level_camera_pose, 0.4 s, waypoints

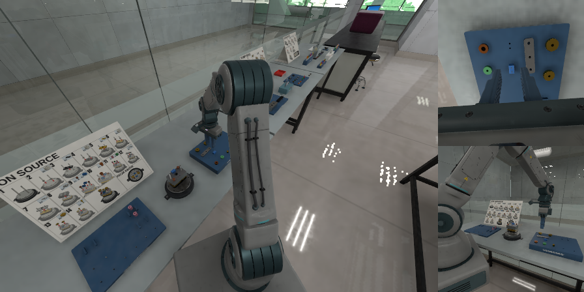R -43 567 581, -1 100 0, -79 -1 61, 28. Base. Camera 698, 0 71 70, 100 0 0
R489642395499600500421499561028 B500500500

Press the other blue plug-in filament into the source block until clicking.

R493651400500600501421500561028
